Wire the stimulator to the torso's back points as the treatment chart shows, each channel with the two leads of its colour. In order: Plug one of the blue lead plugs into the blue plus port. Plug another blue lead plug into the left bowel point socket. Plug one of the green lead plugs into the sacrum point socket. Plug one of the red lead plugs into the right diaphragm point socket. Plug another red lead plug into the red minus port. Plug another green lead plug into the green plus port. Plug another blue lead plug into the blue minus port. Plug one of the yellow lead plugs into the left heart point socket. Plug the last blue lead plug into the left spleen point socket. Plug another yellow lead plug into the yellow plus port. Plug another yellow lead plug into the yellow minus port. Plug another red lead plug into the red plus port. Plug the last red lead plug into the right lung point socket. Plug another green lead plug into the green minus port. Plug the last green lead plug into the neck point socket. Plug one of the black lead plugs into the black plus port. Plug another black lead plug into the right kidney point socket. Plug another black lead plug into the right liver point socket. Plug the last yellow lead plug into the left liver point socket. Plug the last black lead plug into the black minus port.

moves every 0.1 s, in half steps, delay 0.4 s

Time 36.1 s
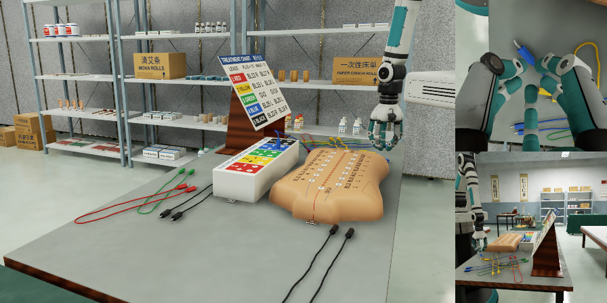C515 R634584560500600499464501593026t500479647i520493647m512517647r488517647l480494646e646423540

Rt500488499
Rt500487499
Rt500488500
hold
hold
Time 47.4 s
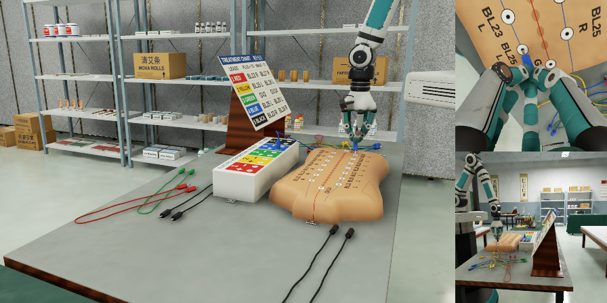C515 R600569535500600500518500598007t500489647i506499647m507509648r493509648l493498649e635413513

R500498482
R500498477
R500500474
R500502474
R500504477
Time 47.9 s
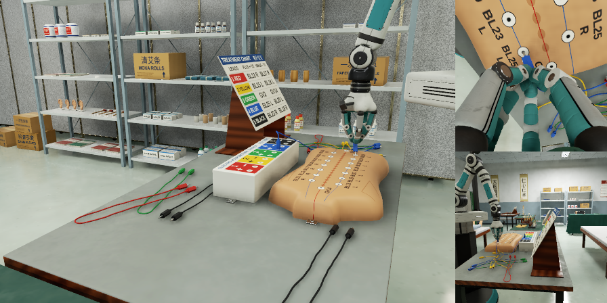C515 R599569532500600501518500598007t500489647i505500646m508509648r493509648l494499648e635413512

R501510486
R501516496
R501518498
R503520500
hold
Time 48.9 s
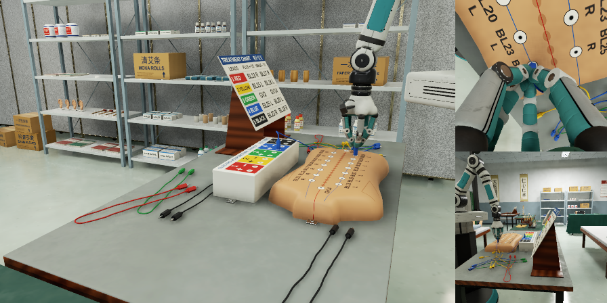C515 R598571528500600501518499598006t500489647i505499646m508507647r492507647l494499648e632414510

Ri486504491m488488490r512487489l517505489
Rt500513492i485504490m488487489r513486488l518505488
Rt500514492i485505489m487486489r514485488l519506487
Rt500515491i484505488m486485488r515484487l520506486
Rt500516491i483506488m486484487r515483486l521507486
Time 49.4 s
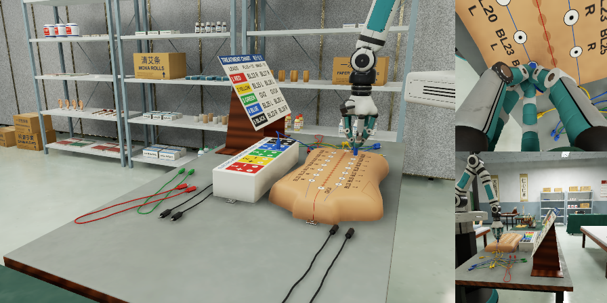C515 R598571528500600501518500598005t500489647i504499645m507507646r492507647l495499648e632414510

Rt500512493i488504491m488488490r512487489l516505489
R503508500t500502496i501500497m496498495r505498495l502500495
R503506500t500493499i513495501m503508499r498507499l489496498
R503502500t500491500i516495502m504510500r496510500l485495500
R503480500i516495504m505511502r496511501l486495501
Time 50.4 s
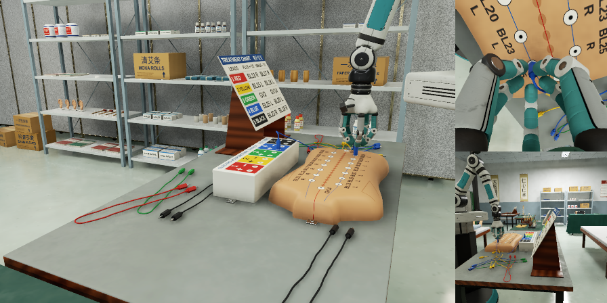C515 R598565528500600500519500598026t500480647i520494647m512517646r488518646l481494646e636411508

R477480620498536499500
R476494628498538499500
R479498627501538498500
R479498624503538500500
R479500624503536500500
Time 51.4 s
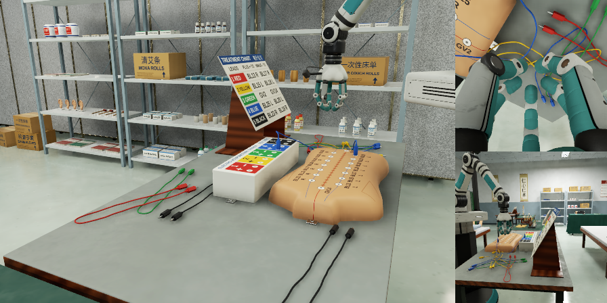C515 R587551583500600499571501570026t500479647i520493646m512517646r488517647l480493646e638418529

R488594562509536489500
R491584546509536489500
R493566533508528491500
R495548522506518489500
R498528512503510493500
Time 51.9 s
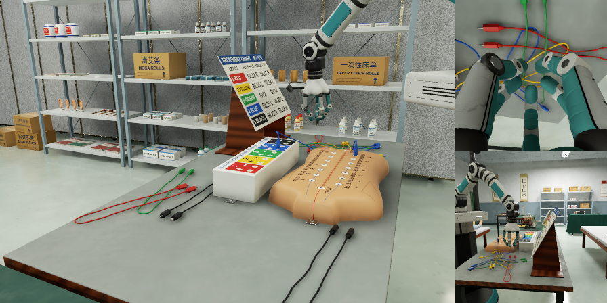C515 R582572610511599503592488537026t500479647i520493646m512517646r488517647l480493646e627442547

R500510503503504497500
hold
hold
Rt500496500
Rt500488499
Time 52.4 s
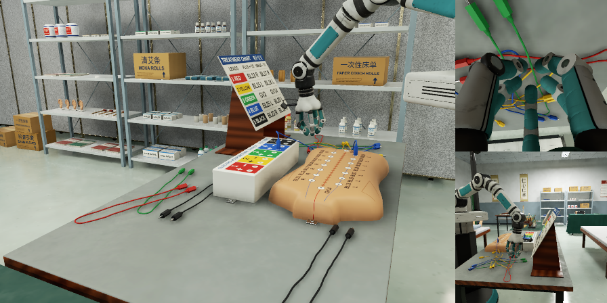C515 R581581615519598504595481524026t500479647i520493646m512516646r488517647l480493646e621455551

Rt500479504
Rt500475504
Rt500473503
Rt500477500
Rt500478498
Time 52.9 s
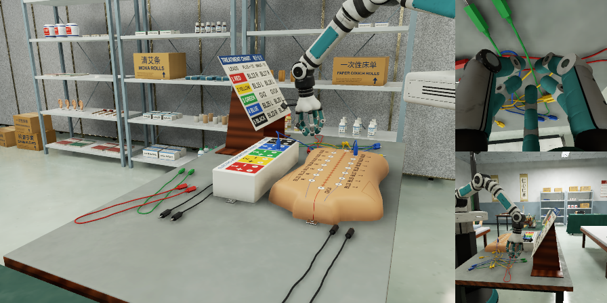C515 R581581615519598505595481525033t500468647i520493646m512516646r488517647l480493646e621455551

Rt500480496
hold
hold
R501516498
R503532500
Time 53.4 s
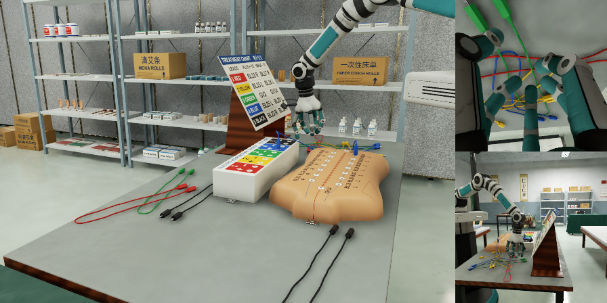C515 R581581615519598505595481525057t500432649i520493646m512516646r488517647l480493646e621455551

R503534500
R503524500
R503516497
R503508497
R501504486
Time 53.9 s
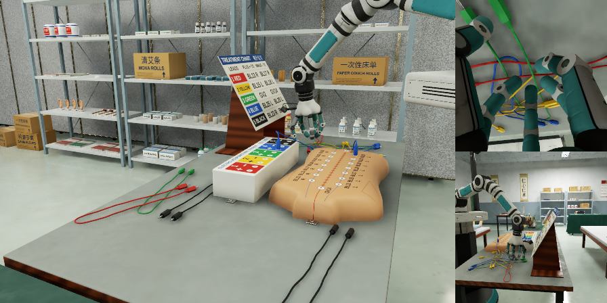C515 R581587615519598505595481525062t500424647i520493646m512516646r488517647l480493646e620459552

R502500476
R501496470
R502496468
R504498470
R503498474
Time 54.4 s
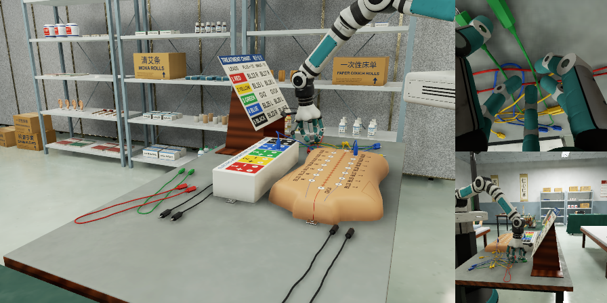C515 R581590612518598505595481525062t500424647i520493646m512516646r488517647l480493646e620460552

R501488486
R501478498
R502466501
R503460500
R503472500
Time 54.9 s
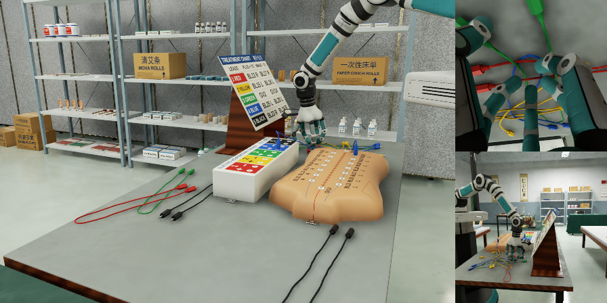C515 R581588606518598505595481525062t500424647i520493646m512516646r488517647l480493646e619455549

hold
hold
hold
R486504489494500521500
R468508479490500538500
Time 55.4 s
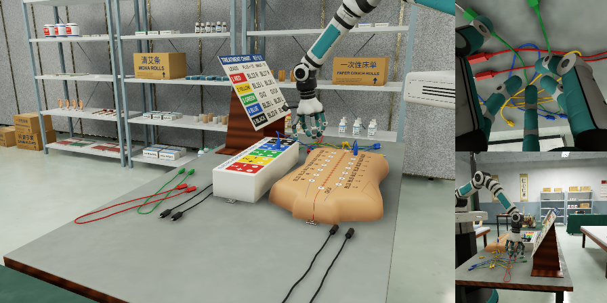C515 R581582606518598505595481525062t500424647i520493646m512516646r488517647l480493646e620451548

R456506475494500529500
R449502471
R455502473
R468500482
R486500491
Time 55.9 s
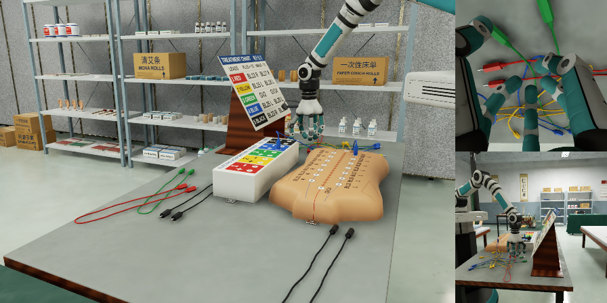C515 R573584602500600500597499525062t500424647i520493646m512516646r488517647l480493646e622449548

hold
R501498498
hold
Rt500512500
Rt500531500
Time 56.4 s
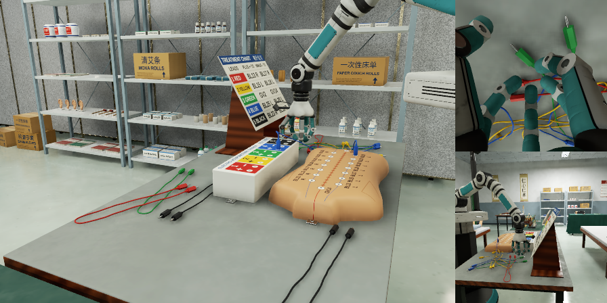C515 R566585598500600500597500525062t500424647i520493646m512516646r488517647l480493646e618451546

Rt500530500
Rt500523499
hold
hold
hold
hold
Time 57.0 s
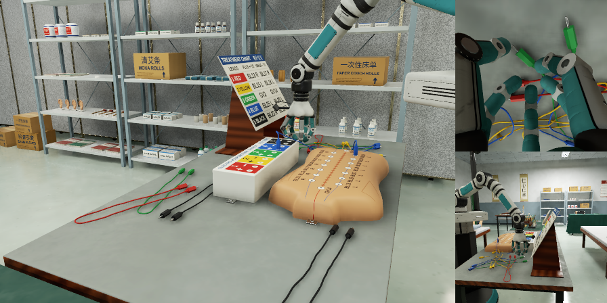C515 R566585598500600500597500525042t500455647i520493646m512516646r488517647l480493646e618451546

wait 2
R503506500499490502500
R503514500500480503500
R502518501500478503500
R500518500499480502500
R501520498499488502500
R504520498
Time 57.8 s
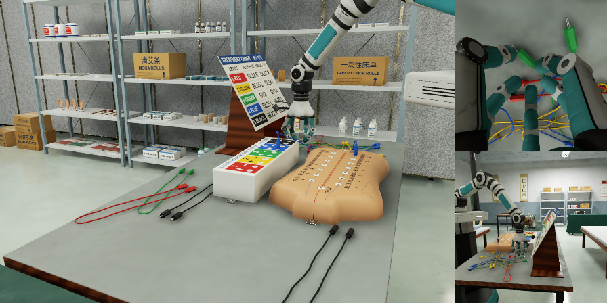C515 R566587598499600500595501532039t500459646i520493646m512516646r488517647l480493646e618452546

R503516500
R501510498
R501504498
Rt500501501
hold
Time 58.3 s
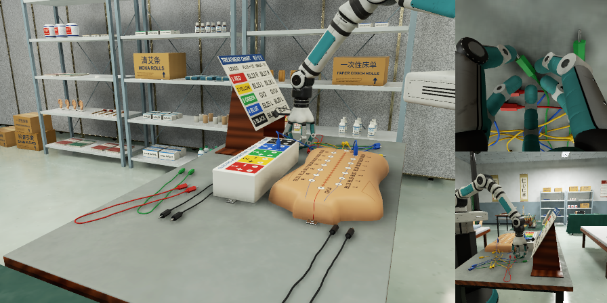C515 R566592599499600499591502541039t500459646i520493646m512516646r488517647l480493646e617456548

Rt500502501
hold
Rt500501499
Rt500500498m497497500r502497500
Rt500498498m496495500r504494500
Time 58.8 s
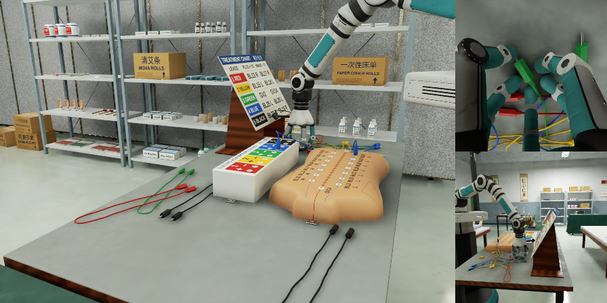C515 R566593599498600499591502541038t500460647i520493646m512516646r488517647l480493646e617457548

hold
Rt500498501m498497500
hold
Rt500500501
Rt500501501
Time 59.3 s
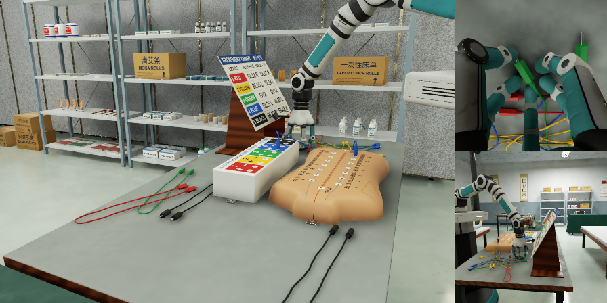C515 R566593599498600499591502541034t500460645i520493646m510514646r490514647l480493646e617457548

Rt500502501
Rt500503500
Rt500503499
hold
Rt500500499
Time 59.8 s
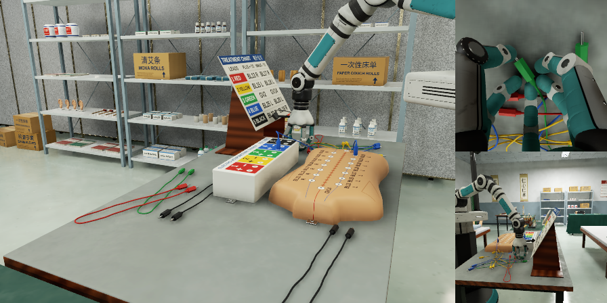C515 R566593599498600499591502541030t500459647i520493646m509512646r491511647l480493646e617457548

Rt500498500
Rt500497501
R503488500
R503472500
R501472498
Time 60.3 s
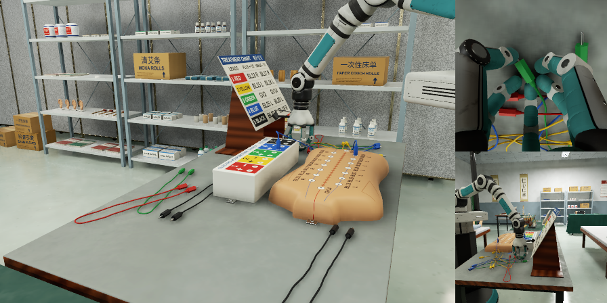C515 R566593599498600499591502541029t500462646i520493646m509512646r491511647l480493646e617457548

hold
hold
hold
hold
hold
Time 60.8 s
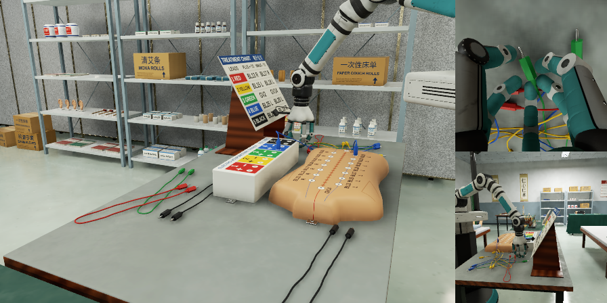C515 R566589599498600499591502541030t500459647i520493646m509512646r491511647l480493646e618454547

hold
R506496499498500509500t500504500i498501500m498498500r502498500l502501500
R506496499493500518500t500506500i496502500m497496500r503496500l504502500
R506494502491500521500t500506500i496502500
R504496501491500521500t500506500i495501500m500500499r504495500l505501500
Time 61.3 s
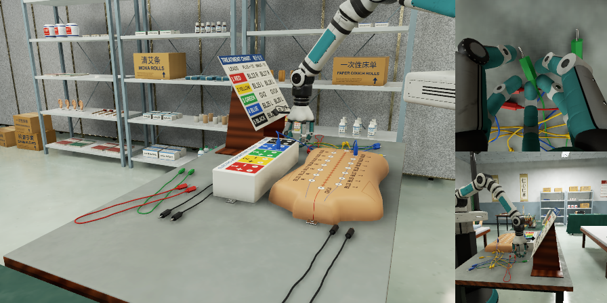C515 R566589599498600499591502541031t500459647i520493646m509512646r491511647l480493646e618454547

R504496501492500519500t500506500i495501500m500501499r502499499l505501500
R506496499492500519500t500506500i495501500l505501500
Rt500506500i499500500l505502500
R503494500497500503500t500506499l506502499
Rt500506499l501501499
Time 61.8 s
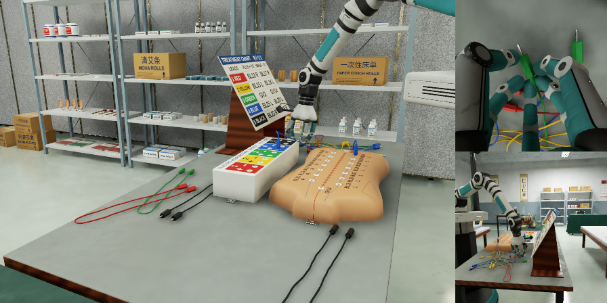C515 R566589599483598493590519540022t500467647i516495647m508510647r493508648l485495647e623452551

R501496498t500506500i500500499
R501494498t500505500
R503492500t500505500
R503490500t500505500
R503490500t500505500
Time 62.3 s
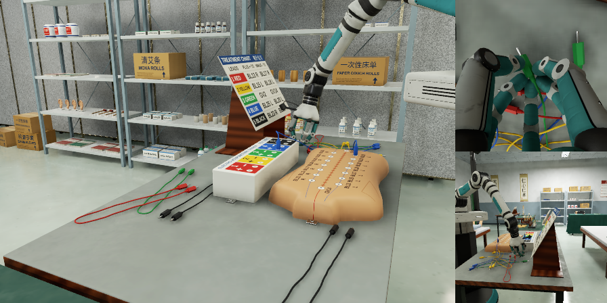C515 R566588599476597489588526540016t500476646i515495647m509511647r494509647l488496647e624452552

R503488497501500498500t500505500
R503484497504500495500t500506500
R500480497506500489500t500506500
R498476499507500485500t500505497i493502496m495494496r505493495l507503496
R498472499507500482500t500512491i481506488m488484487r513482485l519506487
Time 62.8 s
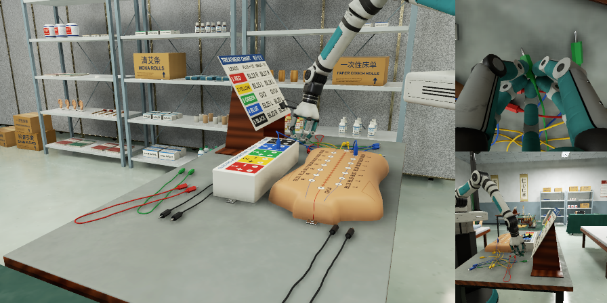C515 R566586599477597490588525540012t500483647i515495647m508511647r494509647l488496647e625450551

R501468498507500482500t500520486i471509480m482476479r519474477l529509479
R501460498510500482500
R501454496508500484500t500516490i476508483r515478480
R504446488504500488500t500517488i475509480m483479479r516476477l526509479
R514438480503500493500t500516489i476508481m484480481r515477479l524508481
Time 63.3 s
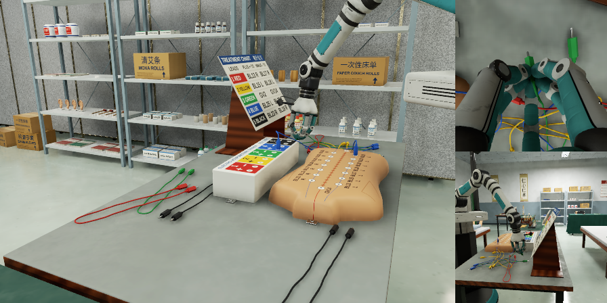C515 R566580599490599495591511541000t500490644i510496644m506506644r497506645l493497644e622447547

R525424463
R535416444498496499500
R549432421498484499500t500519487i473510478m482478477r517475475l527510477
R558458403500468500500t500521484i470511474m481475473r519473471l530510473
R564480392500452500500t500523482i468512470m479473470r520470467l533511469
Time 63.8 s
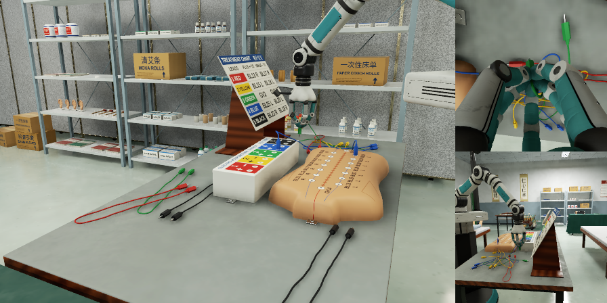C515 R568567596500600500591500541000t500491644i510496645m506506644r497506645l493497645e625435539

R567492389498440499500
R567500389498436499500
R566506394498436499500m479473469
R556524412498438499500
R542540436498442499500
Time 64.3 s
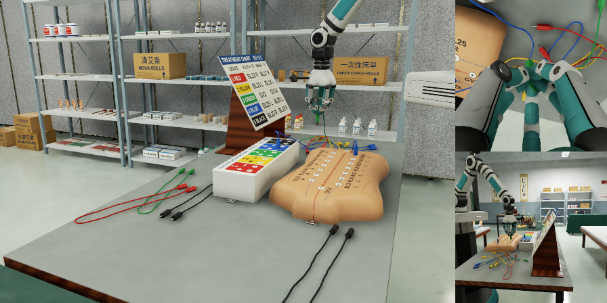C515 R583554571499600501576500565000t500491644i509496645m506506645r497506645l493497645e637416522

R521546465498456499500
R507540488500472500500
R504522498500486500500t500521485i470511474m480475473r518472471l530510473
R503506500t500516489i476509481m484481481r514477479l524508481
hold
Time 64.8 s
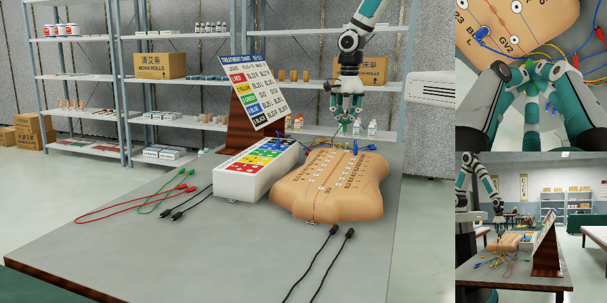C515 R596561548500600500528500596000t500491644i509495645m506505645r498506645l493498645e639412516

hold
hold
hold
hold
hold
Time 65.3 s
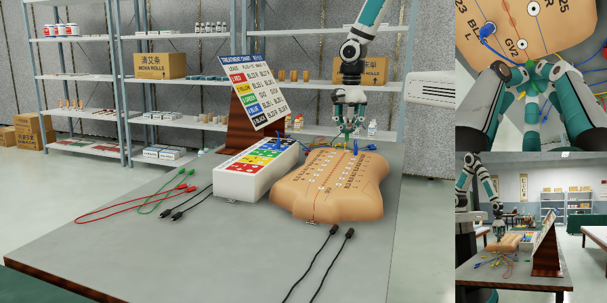C515 R597565548500600500519500598000t500491644i510496645m506506645r498506645l493498645e637414517

R501498493
R499500486
R498504483
R497506485
R499508486
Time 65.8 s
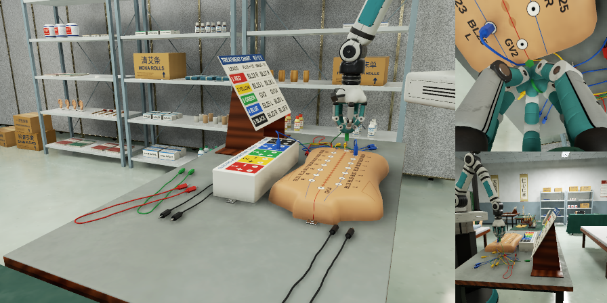C515 R597565548500600500519500598000t500491644i510496645m506506645r498506645l493498645e637414517

R499510486
hold
hold
R501498498
hold
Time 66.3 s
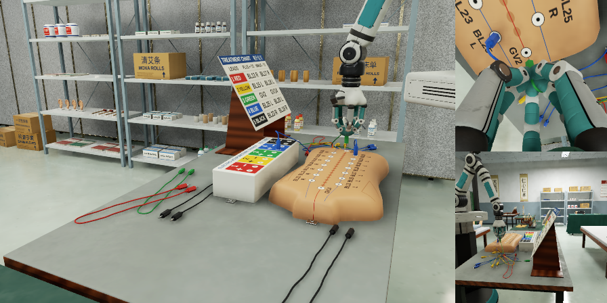C515 R595567544500600500519500598000t500491644i510496645m506506645r498506645l493498645e634415516

hold
R503498500
hold
hold
hold
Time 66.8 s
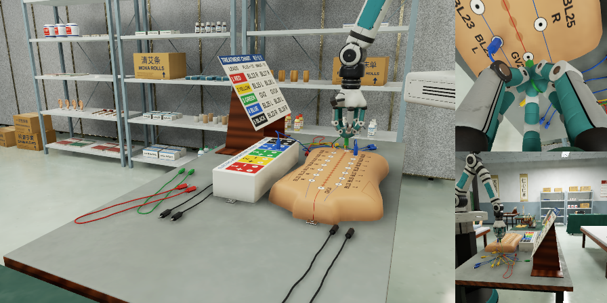C515 R595568543500600500519500598000t500491644i510496645m506506645r498506645l493498645e634415516

hold
hold
hold
hold
R503498497
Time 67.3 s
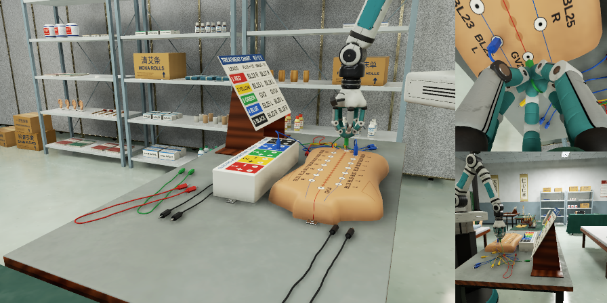C515 R595568543500600500519500598000t500491644i510496645m506506645r498506645l493497645e634415516

R501500496
hold
R504502498
R506504499
R504506501
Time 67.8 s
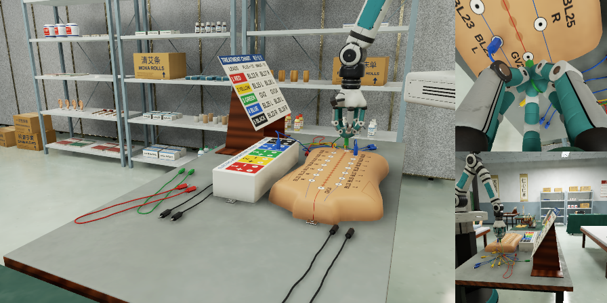C515 R595568543500600500519500598000t500491644i510496645m506506645r498506645l493497645e634415516

R503508500
R503510497
hold
R502502494t500518487i473510478m482478477r516475475l527509477
R503500493t500521485i470511474m480476473r518472471l530510473
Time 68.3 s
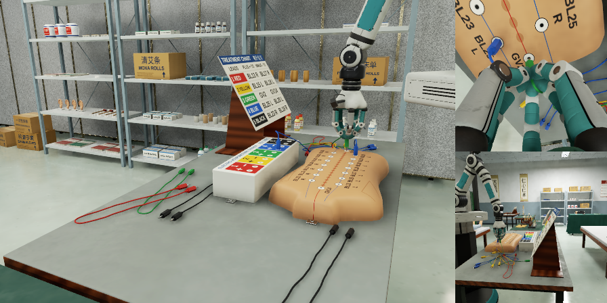C515 R595570543500600500519500598000t500491644i510495645m506506645r498506645l493497645e633416517

R503500493t500523482i467512470m479473469r520470467l532511469
R502506494
R502512494
R504516495
R504518495
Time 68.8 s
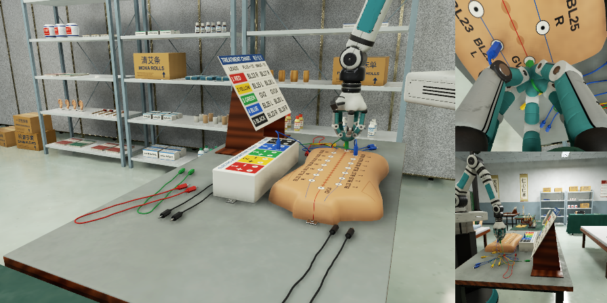C515 R595570542500600501519499598000t500491644i510495645m506506645r498506645l493498645e632416517

R504516495
hold
hold
R504508495t500520485i470511473m480476473r517473471l529510473
Rt500508493i484507487m489488487r508486486l514505487
